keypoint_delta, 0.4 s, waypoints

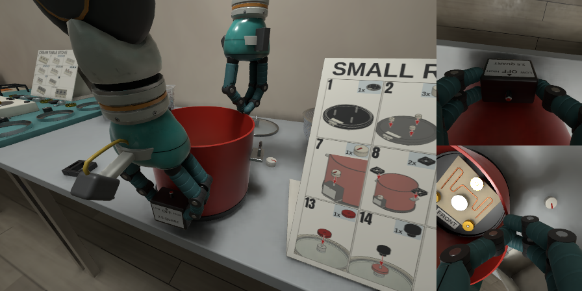R 52 99 350, 0 100 0, 86 0 52, 0, tips 0 -1 143, 12 2 145, -12 3 145. L -72 195 184, 4 99 15, -95 -1 31, 51, tips 0 34 145, 12 -35 146, -12 -34 146. Base. Head -8 29. Camera 273, 0 48 88, 100 0 0

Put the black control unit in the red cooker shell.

R500501501496500496504500501t500523485i500480489m500481489 L500509500514501495486501505t500469489i500524495m500525494 B500500500
